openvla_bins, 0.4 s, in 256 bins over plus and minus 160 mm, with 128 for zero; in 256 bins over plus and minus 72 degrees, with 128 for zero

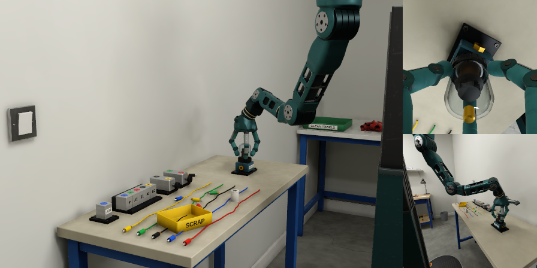R 177 79 1995, 0 98 18, 86 9 -50, 50, tips 0 -34 153, 29 17 152, -28 16 152. Base. Camera 519, 0 -98 -18

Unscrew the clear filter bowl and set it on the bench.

128 127 128 128 149 132 51 128 137 124 116 121 122 141 121 122 128 128 128
